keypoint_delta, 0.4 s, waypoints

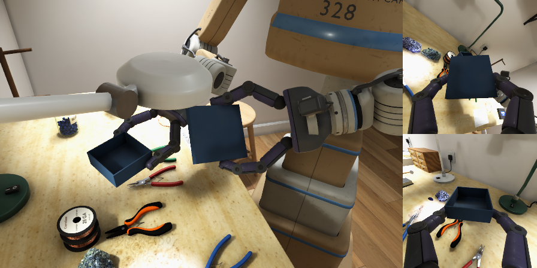R -111 328 409, -57 36 -74, -80 -4 59, 74, tips 0 -47 146, 0 44 147. L 45 241 352, -93 35 14, -17 -72 67, 79, tips 0 50 146, 0 -46 146. Camera 470, 3 57 82, 100 -4 0

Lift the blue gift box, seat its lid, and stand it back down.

R516494506551496496554501442t500512499i500481498 L489489513518566501512507491t500489500i500519498
